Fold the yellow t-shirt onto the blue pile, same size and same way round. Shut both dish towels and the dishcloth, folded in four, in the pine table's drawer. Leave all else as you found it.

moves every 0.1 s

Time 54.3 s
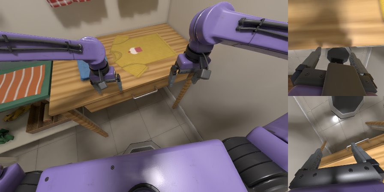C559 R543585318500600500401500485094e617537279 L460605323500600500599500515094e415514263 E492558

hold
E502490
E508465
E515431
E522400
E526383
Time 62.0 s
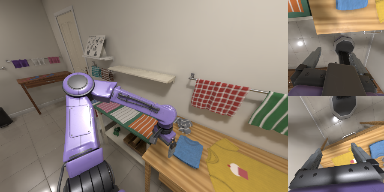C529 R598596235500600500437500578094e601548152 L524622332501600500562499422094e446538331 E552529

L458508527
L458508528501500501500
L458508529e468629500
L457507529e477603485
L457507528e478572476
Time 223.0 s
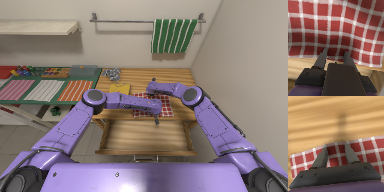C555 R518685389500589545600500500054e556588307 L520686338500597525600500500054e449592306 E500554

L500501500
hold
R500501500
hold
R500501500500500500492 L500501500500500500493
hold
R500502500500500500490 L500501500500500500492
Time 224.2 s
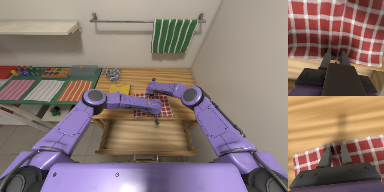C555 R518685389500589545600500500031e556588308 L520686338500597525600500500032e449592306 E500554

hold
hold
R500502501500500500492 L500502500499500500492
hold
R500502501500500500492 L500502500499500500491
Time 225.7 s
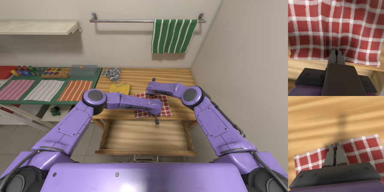C555 R518685389500589545600500500010e556587308 L520686338500597526600500500007e449592306 E500554

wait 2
L500501500
hold
R500501501500500500495 L500501500500500500495
R500502501500500500495 L500502500
hold
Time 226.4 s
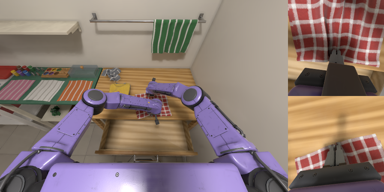C555 R518685389500589545600500500007e556587308 L520686339500597526600500500003e449592306 E500554

R500503501
hold
L500503500
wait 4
R500497501 L500497500
R500491501 L500491500
R501482501 L500482500
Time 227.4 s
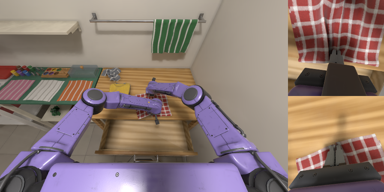C555 R518684389500589545600500500007e556587307 L520684338500597526600500500002e449591306 E500554

R501474501 L500474499
R500469500 L500470499e492483504
R500467499 L500468499e493482504
R500467500 L500469499e492484503
R500468500500501500500 L500468499500501500500e493482503
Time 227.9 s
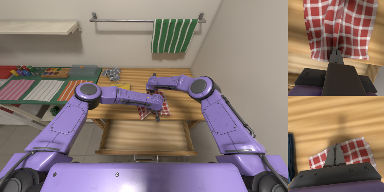C555 R518672388500589545600500500007e560576309 L520672338500597526600500500002e446584308 E500555

R500468500 L499469499e491482502
R500468499 L499469498e492482502
R500467498500501500500 L498468497499501500500e493483502
R500467498500502500500 L498469497499502500500
R500467498 L498468497
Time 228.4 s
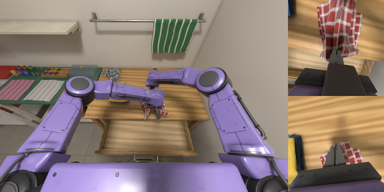C555 R518659388501589545600500498007e563566309 L519659337501597526600500498002e442576309 E500555

R500467498 L497469497
R499468497500501500500 L497469496500501501500e493482500
R499468496e508479496 L496469495500501501500
R500468496500502500500e507480496 L497468495500502500500
R500469495e508482495 L496470495
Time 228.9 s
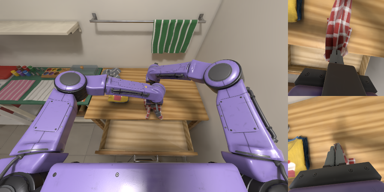C555 R518647386501589545600501496007e565557307 L518647336501597526600500496002e438570309 E500554

R500473497 L497474496
R500479497500501499500 L497481497
L498488498
R500493500
hold
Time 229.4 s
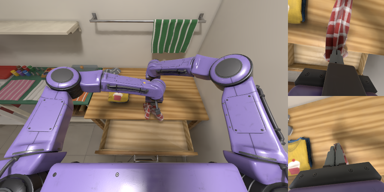C555 R518640385502589545600500495007e567552306 L517641335501597526600500495002e436565308 E500554

hold
hold
R500500500
hold
hold
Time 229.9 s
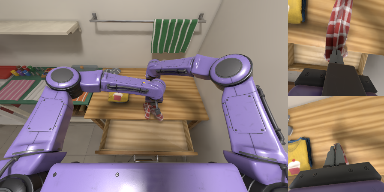C555 R518640385503589545600500495007e567552306 L517640335501597526600500496002e436565308 E500554

hold
hold
hold
hold
hold
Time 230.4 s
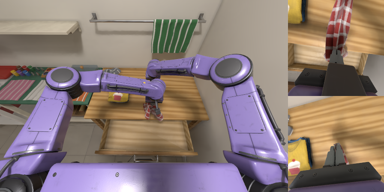C555 R518640385503589545600500495007e567552306 L517641335501597526600500495002e436565308 E500554

hold
hold
hold
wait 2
R505500496500503501500 L498500497499504501500
R511500491500508501500 L495500494499508501500
